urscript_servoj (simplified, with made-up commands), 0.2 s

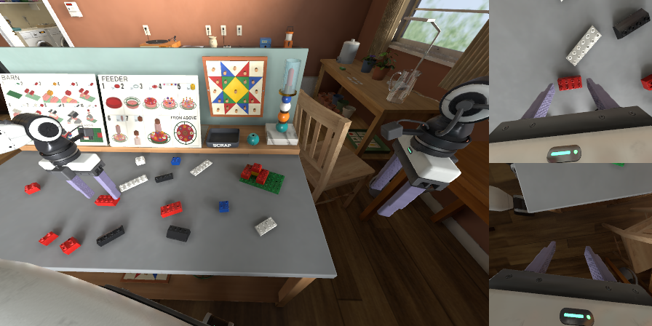R joints 106 44 -105 93 -79 86 -42, 498 -240 147, 0 0 -100, 100 -2 0, 73. L joints 82 96 -94 94 90 -78 13, 332 583 45, 0 0 -100, 26 -97 0, 81. Torso joints 320. Base. Head 17 44. Camera 149 24 514, 69 21 -69, 30 -95 0
right: servoj([1.8487, 0.7724, -1.8348, 1.6189, -1.3759, 1.4948, -0.7391])
right: rq_move(109)
left: servoj([1.4250, 1.6721, -1.6319, 1.6347, 1.5707, -1.3625, 0.2221])
left: rq_move(93)
set_torso([0.320])
set_base([0.000, 0.000, 0.0000])
set_head([0.3012, 0.7607])

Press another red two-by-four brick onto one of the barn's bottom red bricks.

right: servoj([1.8483, 0.7719, -1.8348, 1.6181, -1.3758, 1.4948, -0.7394])
left: servoj([1.3982, 1.6696, -1.6562, 1.6304, 1.5714, -1.3123, 0.2200])
set_base([0.000, 0.000, -0.0001])
set_head([0.2997, 0.7607])
